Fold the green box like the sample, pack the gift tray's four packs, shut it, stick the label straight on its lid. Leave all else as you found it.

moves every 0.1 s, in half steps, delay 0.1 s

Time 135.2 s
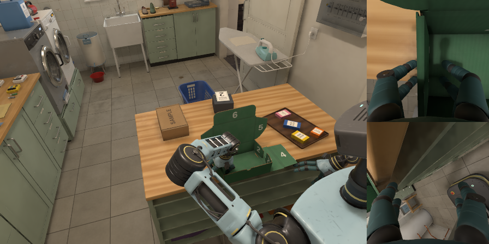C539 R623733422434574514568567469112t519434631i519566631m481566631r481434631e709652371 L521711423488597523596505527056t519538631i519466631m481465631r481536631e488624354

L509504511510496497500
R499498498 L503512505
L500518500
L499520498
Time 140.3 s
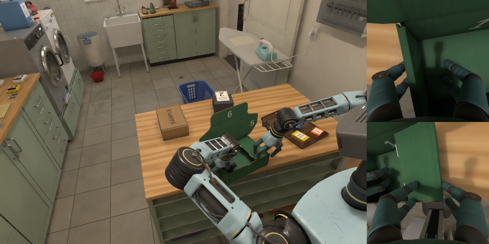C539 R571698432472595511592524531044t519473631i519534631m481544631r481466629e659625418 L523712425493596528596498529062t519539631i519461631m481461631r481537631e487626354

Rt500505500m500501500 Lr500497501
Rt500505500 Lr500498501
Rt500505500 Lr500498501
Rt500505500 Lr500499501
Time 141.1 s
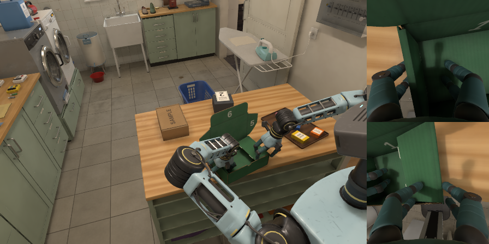C539 R571699432474595514593521531035t519484632i519535631m481545631r481465631e658624418 L523712425493596528596499529062t519539631i519461631m481461631r481537631e487625354

R502500512498496501500t500507499 L499518498r500501500
R500504525497486506500t500506499
R495506537494478510500t500505500i500499500 Lr500502501
R490508544493474513500t500505500 Lr500502501
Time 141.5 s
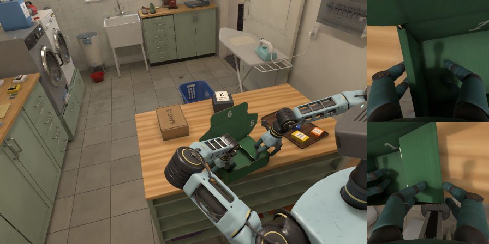C539 R571699434471595512591523535029t519491631i519536631m481545631r481465631e659626418 L523713425493596529596498529062t519539631i519461631m481461631r481537630e487626354

R491510546493474513500t500505500 Lr500503501
R492510543493478513500t500508496i500485498m500484499r500515498e504526507 L498516497498500505500
R494508535494482510500t500517490i500469492m500467495r500531492 Lr500504502
R498508524i500471492 Lr500504502
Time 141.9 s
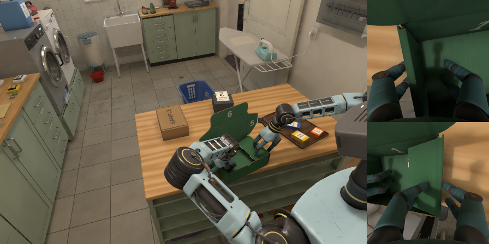C539 R569699440465593504584530545023t519494631i519534631m481543631r481467631e660630419 L523713425494596529596498529062t519539631i519461631m481461631r481537630e487626354

Rt500512495i500479495m500485497r500514496 Lr500504502
Rt500507499i500492499m500500501r500497502 Lr500505502
Rt500504501i500498500m500507501r500487505 Lr500506502
Lr500507502
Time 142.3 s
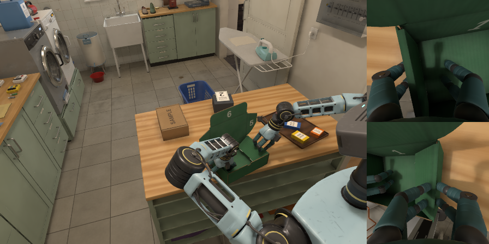C539 R569700442462592501581533548007t518500628i519523630m481525630r481491625e661631419 L523712425493596529595498530062t519539631i519461631m481461631r481536631e487626354

hold
Rm500501500r500498501 Lr500507502
R497508504501500497500t500501500i500498500m500499500r500501500
R497510504504500495500t500499500i500499500r500502499
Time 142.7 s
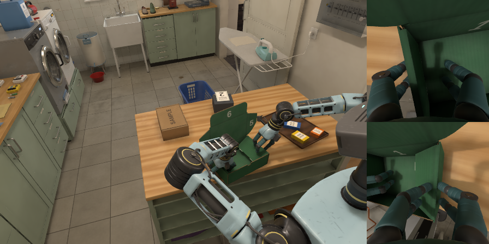C539 R569699442462592501581533549008t518501629i519526630m481530630r481480629e660631420 L522712425493596529595498530062t519539631i519461631m481461631r481537631e487626354

R496514505507500492500t500497500i500502500m500501500r500500499 Lr500507501
R497516504509502491500t500495500i500504500m500504500r500497500 Lr500508501
R497516502509502488500t501480500i500512500m500512500r500488501
R500514500509502488500t501472501i500517500r500487502 Lr500508501
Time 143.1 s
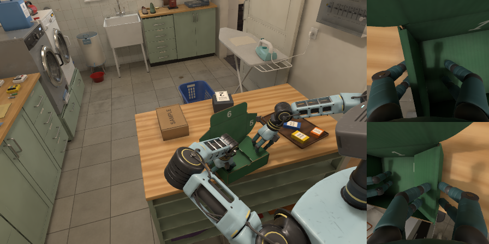C539 R568700443465594505582528550016t518496629i519529631m481531630r481480629e658630420 L522712425494596529595497530062t519539631i519461631m481461631r481538631e487626353

R500512500509502488500t501470500i500510501m500506501r500491502
R500510500509502491500t500480499i500501500m500499500r500497501 Lr500508501
R498508501509502491500t500495500i500493500m500494500r500499501
R498508501510502492500t500504501i500491500m500491500
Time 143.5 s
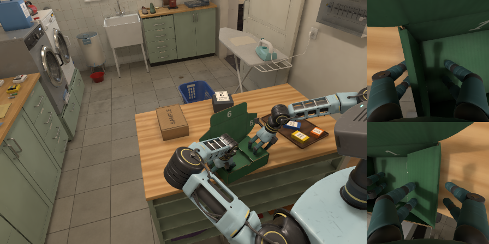C539 R568702443470595510584521550057t519466630i519540631m481539631r481470631e656628420 L522712425494596529596497529062t519539631i519461631m481461631r481538631e487626353

Ri500492500m500492500r500499501
R501506502504500495500 Lr500509501
R501504502
hold
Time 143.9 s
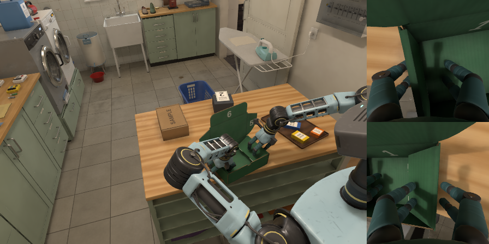C539 R568703443474596513585516550045t519470631i519531631m481531631r481469631e654627420 L522712425494596529596498530062t519539631i519461631m481461631r481538631e487626353

hold
R500510500504502491500t500505500i500495500m500495500
R498520501505504481500
R499528503506506474500i500495500 Lr500510501
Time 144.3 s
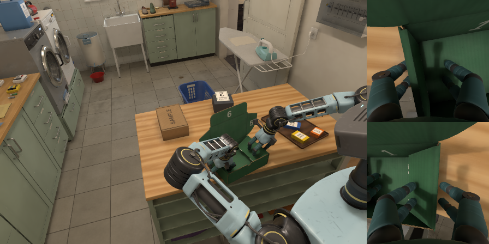C539 R568703443477596514586513550040t519473631i519528631m481528631r481469631e651627420 L522712425494596529596498530062t519539631i519461631m481461631r481538631e487626353

R500532504504506470500t500504500i500495500m500495500
R505532504503506473500t500504500i500495500
R507532505501504477500t500499500i500501500m500495500
R509530504501504481500t500503499i500493498m500494498r500508498
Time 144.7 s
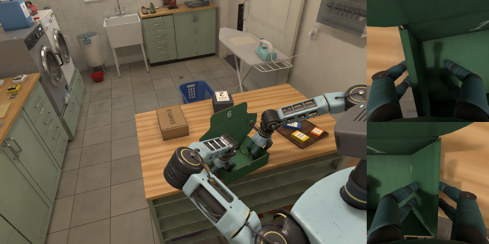C539 R568707444490598517588501548031t519477631i519524631m481524631r481468631e644627421 L522712425494596529596498530062t519539631i519461631m481461631r481539631e487626353

R510526506501502486500t500505499i500492498m500493498r500510498
R509522504505502488500
R509514504505502488500t500505499i500493498m500494499r500507499
R510510506506502490500t500506499i500494498m500494499r500506499
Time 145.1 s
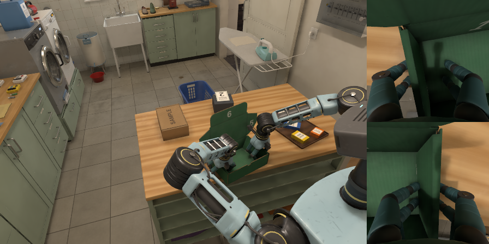C539 R569711445500598518588492546023t519479630i519518630m481518629r481475630e638627421 L522712425494596529595497530062t519539631i519461631m481461631r481539631e487626353

R513510507504502491500t500507499i500493498m500493499r500508499
Ri500492498m500492498r500509498
R514510508t500509498i500491497m500492497r500510498
Ri500490497m500491497r500511497
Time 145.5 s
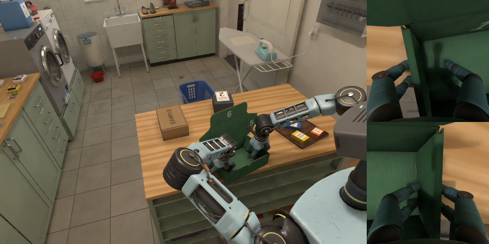C539 R570711445503598520588487546021t519479630i519517630m481516630r481476630e637627421 L522713425494596529595497530062t519539631i519461631m481461631r481541631e487626354

R513510507t500510497i500489496m500490496r500512497 Lr500506501
R510510506497500499500i500487495m500488495r500513496
R510510506497500502500t500511497i500486495m500487495r500514496 Lr500504501
R513510507495500507500t500512497i500485494m500486494r500515496 Lr500503501
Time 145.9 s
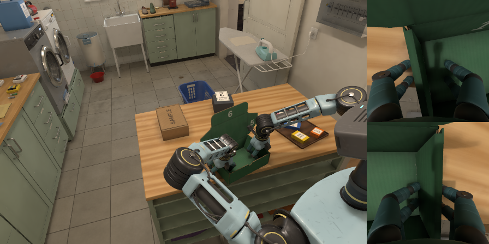C539 R570711445503598520588488546020t519480630i519517630m481516630r481477629e638627421 L522713425494596529595497530062t519539631i519461631m481461631r481543631e487626354

R513508507494500510500t500512496i500484493m500485493r500516495 L504516500r500501501
R513508507494500510500t500513496i500484493m500484493r500517494
R513508507493500508500t500514496i500484493r500519494 Lr500500501
R509506504495500507500t500514495i500485493m500486494r500519493 Lr500499501
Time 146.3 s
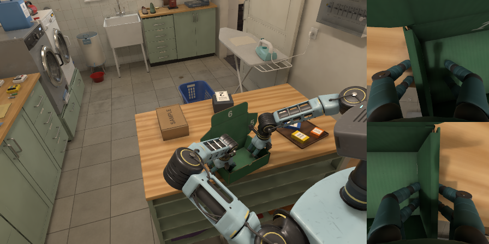C539 R571712446497598517588494547014t519482629i519513628m481512628r481480629e642628421 L522713425494596529595497530062t519539631i519461631m481461631r481542631e487626354

hold
Rt500511496i500487494m500488495r500514494 Lr500499502
Rt500510496i500488495m500488495
Rr500513495
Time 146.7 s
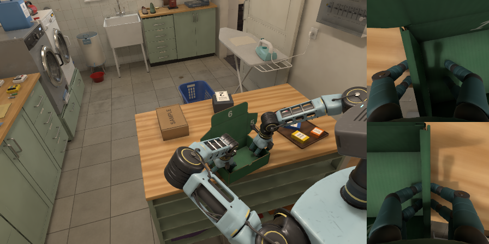C539 R572712446495599516588497547004t519487628i519508626m481508626r481487627e644629422 L523713425494596528596497529062t519539631i519461631m481461631r481540631e487626354

Rt500511495i500486493m500487493r500514493
Rt500512495i500485493m500486493r500515493 Lr500499501
Rt500513494i500484492m500485492r500516492
Ri500483491m500484491r500517491
Rt500514494i500482490m500483491r500518491
Rt500515493i500481489m500482490r500519490 Lr500498502
Rt500511495i500486493m500486493r500515493
R499504498t500507497i500492496m500493497r500508496
Rt500504498i500496498m500497499r500504498
R499506498t500502500i500499500m500499501r500501500 Lr500498501
Rt500501500i500500501m500501501r500499500
R500506500i500501501m500502501r500498501 Lr500497501
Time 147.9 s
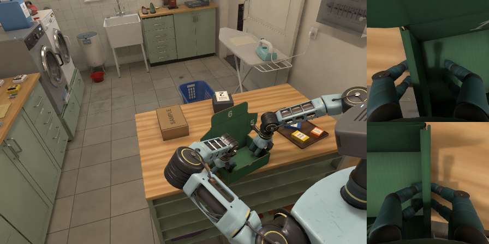C539 R572712446495599516588497547006t519487628i519509627m481509628r481487627e644629422 L523713425494596529596497529062t519539631i519461631m481461631r481540631e487626354

R500506500t500505500i500497500m500497500r500501500
Rt500504500m500497500r500502500
hold
Rt499504499r500502500
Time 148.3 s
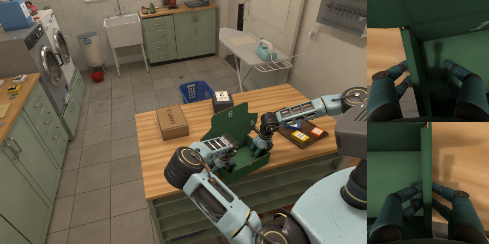C539 R572713446495599516588497547006t519488629i519510628m481510629r481487628e644629422 L523713425494596529596497529062t519539631i519461631m481461631r481540631e487626354

hold
Ri500497500 Lr500496502
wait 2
Rt500506498i500493497m500494498r500505498 L498508497t500495500i500505500m500505500r500494500
Rt500513495i500482491m500483492r500517493 L498502497r500495500
Rt500521489i500471481m500472482r500528483 L498500492494496506500t500495500m500505500
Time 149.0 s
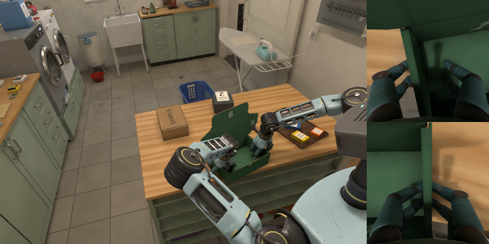C539 R572713446495599516588497547004t518488629i519509629m481509629r481488628e644629422 L523712425494596528595498530056t519536631i519464631m481464631r481540631e487626354

Rm500472482 L498500488490490503500t500495500i500505500m500505500r500495500
L497500483487486501500t500495500i500505500m500505500
L499500482487484501500t500495500i500505500m500505500r500495500
L499500482486482499500t500495500i500505500m500505500r500495500
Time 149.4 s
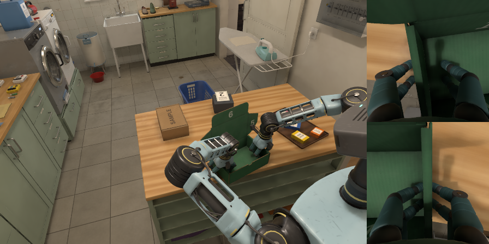C539 R572713446495599516588497547003t518489629i519508629m481508628r481489628e644629422 L522712423492597522593500536045t519530631i519469632m481469631r481537631e488625354

L499500482487482498500t500494500i500506500m500505500r500495500
L497498483487482498500t500494500i500506500m500506500r500495500
L497498483487484498500t500494500i500506500m500506500r500495500
L499498487492488498500t500494500i500506500m500506500r500495500
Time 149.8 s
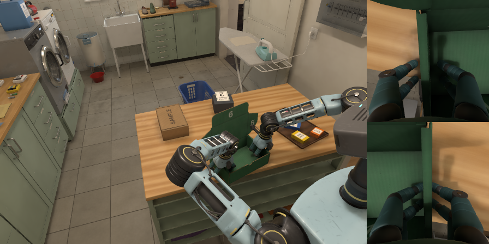C539 R572713446495599516588497547003t518489629i519508629m481508628r481489628e644629422 L522712420491599514589502545032t519523631i519475632m481475631r481532631e488625355

L501500493495494498500t500494500i500506500m500506500r500495500
Lt500494500i500506500m500506500r500495500
L501500497t500494500i500506500m500506500r500495500
Lt500494500i500506500m500506500r500495500
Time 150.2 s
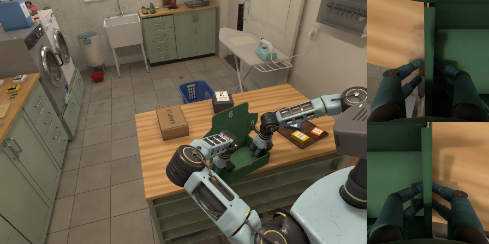C539 R572713446495599516588497547003t518489629i519508629m481508628r481489628e644629422 L522712419491599512588502547018t519516631i519482632m481482631r481526631e488626355

Lt500494500i500506500m500506500r500494500
Rm500473483r500527482 Lt500499500i500506500m500506500r500495500
Lt500500499i500506500m500506500r500495500
Li500506500m500506500r500494500
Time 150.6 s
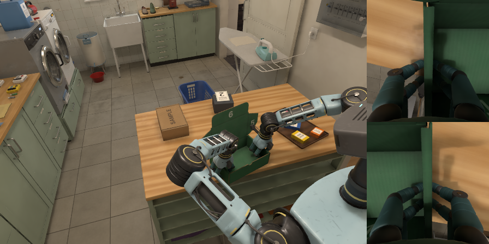C539 R572713446495599516588497547003t518489628i519508629m481508628r481489627e644629422 L522712419491599512588502547009t519514632i519488632m481488631r481520631e488626355

R502498499 L499494498i500506500m500506500r500495500
R502474499e500486496 L500472500i500504500m500506500r500495500
R502452499 L502450499i500501499m500501499r500495500
R501444497 L502446499r500497500
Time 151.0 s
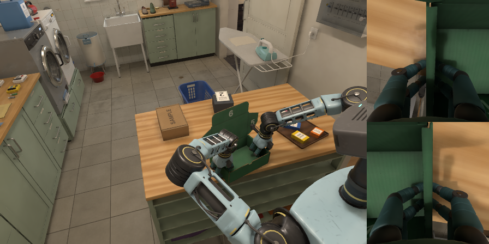C539 R572710447495599515588497547003t518489628i519508629m481508628r481489627e644627421 L522709420492599512588502547008t519515631i519492632m481492632r481515632e488624354

R500454496 L503456496t500490496i500517492m500516492r500486494
R501472497 L501474497t500481491i500531482m500530482r500473485
L501486497t500475486i500539471m500538472r500465476
Li500537473
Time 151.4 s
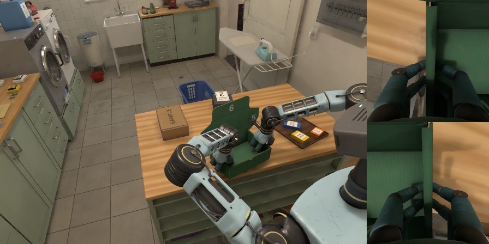C539 R572704446495599515588497547003t518489628i519508629m481508628r481489627e645625420 L522704419491599512588502547003t519513630i519494631m481494631r481513631e488622352

Lm500536473
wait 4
R503500496 L503498498
Rt501519490m500473484r499527481
hold
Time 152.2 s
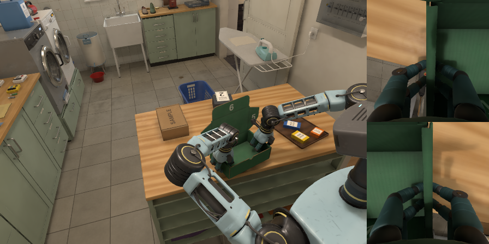C539 R572704446495599515588497547003t518489628i519508629m481508628r481489627e645625420 L522703419491599511588502547003t519513630i519494631m481494631r481513631e488622352

hold
hold
B503499498
B511497492
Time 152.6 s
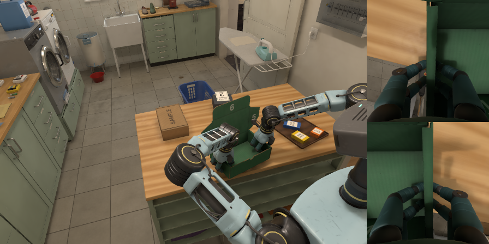C539 R572704446495599515588497547003t519489628i519508629m481509629r481490627e646625420 L522703419491599511588502547003t519513630i519494631m481494631r481513631e488622353

B523494483
R500502504 B534490476
L502504508 B541488471
B544487469
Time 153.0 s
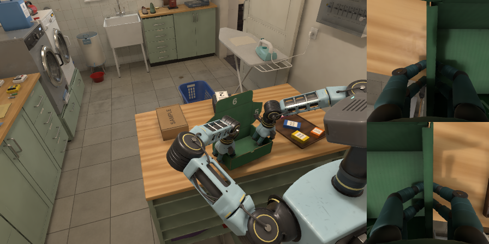C539 R578704459496599516591497542003t519489628i519509629m481509629r481490627e649625427 L526703434492599512591502542003t519513630i519494631m481494631r481513631e488622367

B543487469
B539489473
Rt500518491r499528480 B531491478
B521494485
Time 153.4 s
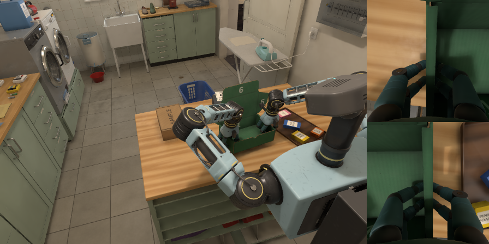C539 R590705481497599516595497533003t519489628i519508629m481509629r481490627e659624443 L536704462493599512594503533003t519513630i519494631m481494631r481513631e492622400

B509497493
hold
hold
hold
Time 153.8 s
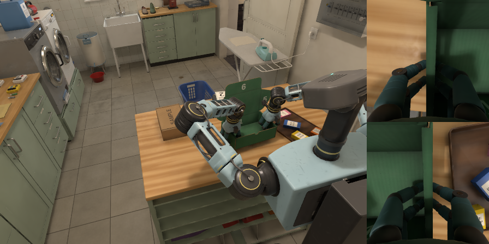C539 R592704482498599516595497531003t519489628i519508629m481509629r481490627e660624445 L538703464493599513595502532003t519513630i519494631m481494631r481513631e493622404

hold
hold
hold
hold
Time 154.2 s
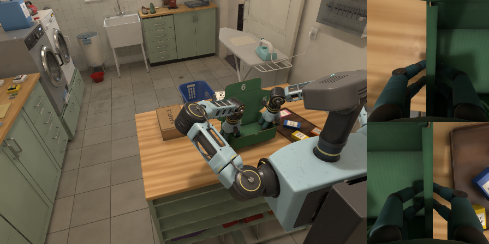C539 R592705483498599516595497531003t519489628i519509629m481509629r481490627e660625445 L538704464493599512595502532003t519513630i519494631m481494631r481513631e493622404

hold
R495494480497510502500 L492494498501510497500
R490494466496518505500 L484496500502518495500
R491510468496516505500 L484512500
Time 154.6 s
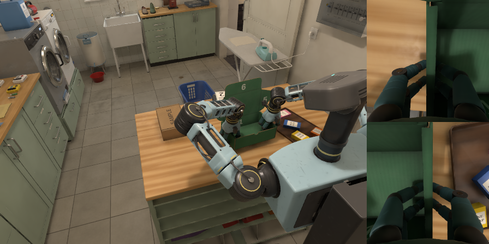C539 R591704481498599515596498528003t519489628i519508629m481509629r481490627e660624445 L537703464495599513596501528003t519513630i519494631m481494631r481513631e491622403

R494530476 L490530499
R498540488 L497540499
R499540494498502501500 L502542499502502499500
R500532496 L502532499
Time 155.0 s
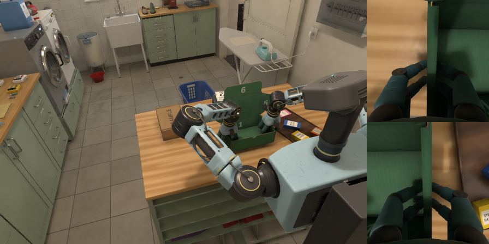C539 R591708478497599514597499524003t519489628i519509629m481509629r481490627e660625445 L535708464496599513597500524003t519513630i519494631m481494631r481513630e490625403

R498522497 L503522496
Rm500473484r500529479
hold
L502500499
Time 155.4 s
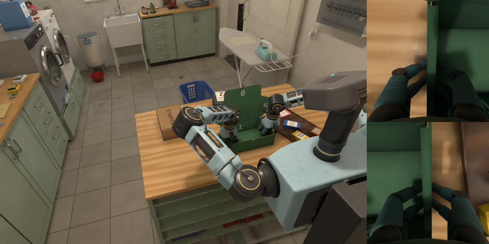C539 R591712478497599514597500523003t519489628i519509629m481509629r481490627e659627446 L535711464497599514597500524003t519513630i519494631m481494631r481513630e490627404

Lt500477488m500535474r500465476
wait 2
R500500496t500509496i500484492m500486493r500516491 L503500498t500488495i500520489m500520490r500481491
R500502496t500499500i500499500m500501500r500500501 L503502498t500500499i500499500m500501500r500501500
Rt500498500i500502500m500502500r500498500 Lt500502500i500498500m500498500r500502500
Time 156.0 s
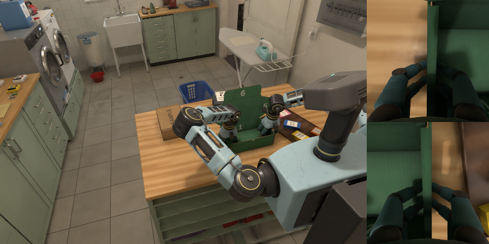C539 R591712478497599514597500523004t519489629i519509629m481509629r481489627e659628446 L535712465497599514597500524003t519513630i519493631m481493631r481513631e490627404

R499498498t500496500i500504500m500504500r500496500 L502498499t500504500i500496500m500496500r500504500
R499494498t500489501i500513501m500512501r500488501 L501494497t500510500i500485499m500485499r500510500
R501484497t500476502i500529501m500529501r500474503 L500484496t500522500i500472498m500472498r500520500
R502452492t500472502i500532501m500531501r500471503 L501450490t500516501i500477499m500477499r500516500
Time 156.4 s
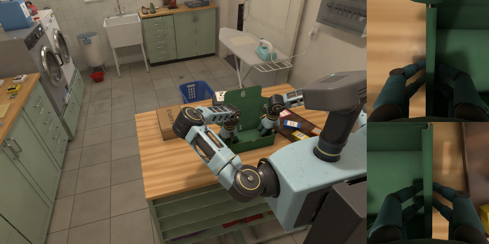C539 R590712478497599514597500523014t519484629i519514630m481514630r481485628e659628446 L536712465497599514597500524014t519518630i519488632m481488632r481517631e490627404

R506416485i500523500m500523500 L505412484t500509501i500487500m500487500r500510500
R511390478t500489500i500511500m500511500e525452475 L508384473t500501500e490450466
R520384478500498500500 L508376457498502501500e488446458
R552404491496480497500 L495384438498508501500e473452444
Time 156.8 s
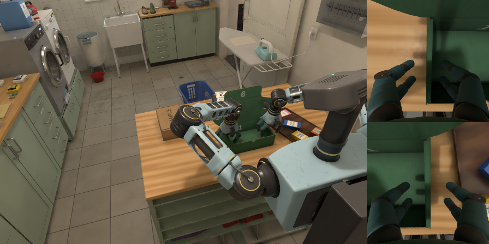C539 R591699476496599514597500523071t519457631i519544631m481543631r481457631e663621442 L536698462497599515597499524051t519533631i519466631m481466631r481532631e488620399

R588432515494458494500m500501500 L473398419496514500500e454466425
R623464536491436491500r500499500 L434418406496528500500e427492399
R643484555490420490500 L403438401493538499500e415516380
R643504576488412491500 L402458415493538499500
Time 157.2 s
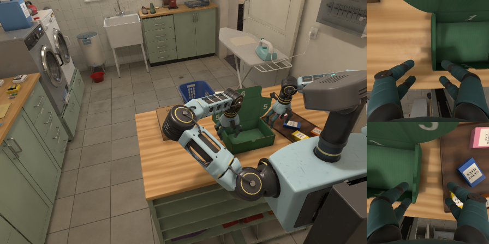C539 R602689478496599511591499541072t519456631i519544631m481544631r481456631e672620439 L532683452498599514599500517050t519533631i519466631m481466631r481532631e482616389

R634520592488410491500 L424474437493530499500
R615540596490418490500 L454486464
R596558586491432491500
R564560558494454494500
